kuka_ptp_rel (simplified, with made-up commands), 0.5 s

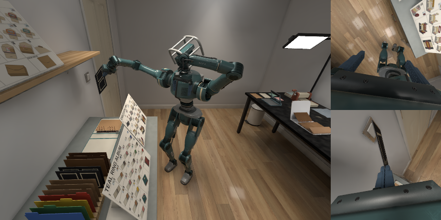R joints 133 68 -113 89 -124 106 -73, 466 -574 1252, 19 -70 -68, -95 6 -32, 0. L joints 152 42 -110 111 139 -97 64, 312 163 1270, 0 0 -100, 0 -100 0, 110. Torso joints 440. Base. Camera 1074 692 1649, -65 -57 -50, -67 74 2

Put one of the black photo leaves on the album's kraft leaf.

R: PTP_REL {A1 -5.14, A2 8.93, A3 6.70, A4 5.38, A5 8.28, A6 -12.51, A7 29.49}
